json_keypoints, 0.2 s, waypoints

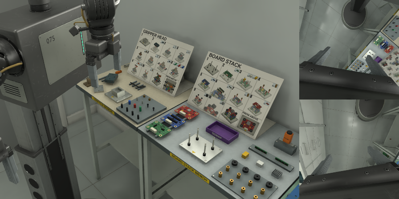R 358 -505 1313, 0 0 -100, 0 100 0, 110. L 313 -40 1346, 0 0 -100, 0 100 0, 110. Base. Camera 807 -689 1774, -40 74 -54, 89 46 -1
{"right": {"points": [358.2, -505.1, 1433.5, 358.2, -570.0, 1313.4, 358.2, -440.0, 1313.5]}, "left": {"points": [313.3, -40.4, 1465.9, 313.3, 24.6, 1346.0, 313.4, -105.4, 1345.9]}, "base": [0.0, 0.0, 0.000]}

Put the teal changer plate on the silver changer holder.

{"right": {"points": [359.9, -504.0, 1433.1, 359.9, -569.0, 1313.1, 359.9, -439.0, 1313.1]}, "left": {"points": [314.2, -39.1, 1465.8, 314.1, 25.9, 1345.8, 314.2, -104.1, 1345.8]}, "base": [0.0, 0.0, 0.111]}
